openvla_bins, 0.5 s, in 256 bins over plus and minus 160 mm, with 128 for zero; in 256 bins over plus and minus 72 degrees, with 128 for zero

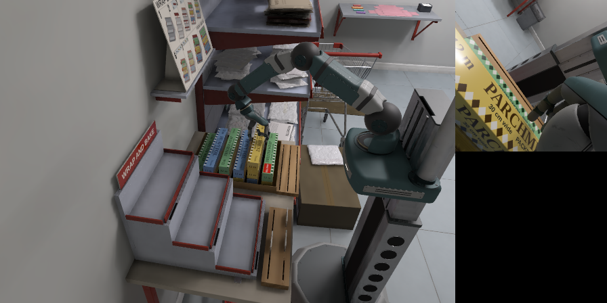R 141 -56 1422, -5 92 38, 98 13 -17, 36, tips 15 12 124, 15 82 126, 6 44 74. Base. Camera 1845, -1 -78 -62

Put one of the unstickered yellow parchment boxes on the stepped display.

128 137 135 128 128 128 95 128 128 128 128 128 128 128 128 128 128 128 128
